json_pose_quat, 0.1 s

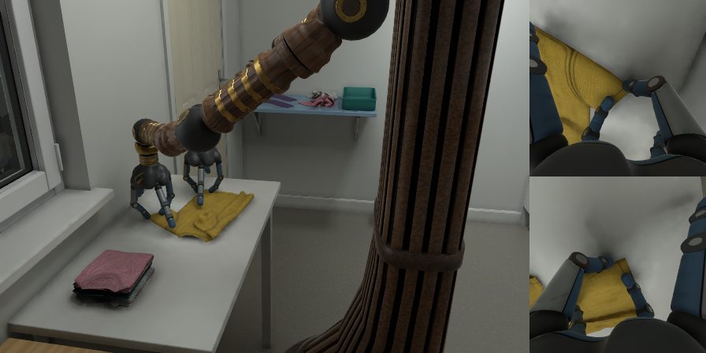R 595 -342 818, 0 0 -100, -98 -20 0, 28, tips 0 -24 179, 143 0 160, 0 23 178, -140 0 163. L 702 -125 819, 0 0 -100, 71 71 0, 28, tips 0 25 179, 146 0 157, 0 -23 179, -143 0 160. Base. Camera 85 1178 1521, 17 -91 -38, -98 -18 -1
{"right": {"position": [0.595, -0.342, 0.818], "rotation": [0.002, 0.774, -0.634, 0.001], "gripper": 0.028, "thumb": [0.000, -0.024, 0.179], "index": [0.143, 0.000, 0.160], "middle": [0.000, 0.023, 0.178], "ring": [-0.140, 0.000, 0.163]}, "left": {"position": [0.702, -0.125, 0.819], "rotation": [0.001, -0.384, -0.923, 0.000], "gripper": 0.028, "thumb": [0.000, 0.025, 0.179], "index": [0.146, 0.000, 0.157], "middle": [0.000, -0.023, 0.179], "ring": [-0.143, 0.000, 0.160]}, "base": [0.000, 0.000, 0.000]}

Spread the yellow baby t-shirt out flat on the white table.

{"right": {"position": [0.595, -0.342, 0.815], "rotation": [0.000, 0.774, -0.634, 0.003], "gripper": 0.024, "thumb": [0.000, -0.021, 0.177], "index": [0.145, 0.000, 0.158], "middle": [0.000, 0.019, 0.177], "ring": [-0.146, 0.000, 0.157]}, "left": {"position": [0.702, -0.126, 0.817], "rotation": [0.000, -0.384, -0.923, -0.002], "gripper": 0.022, "thumb": [0.000, 0.021, 0.178], "index": [0.144, 0.000, 0.159], "middle": [0.000, -0.019, 0.177], "ring": [-0.144, 0.000, 0.158]}}
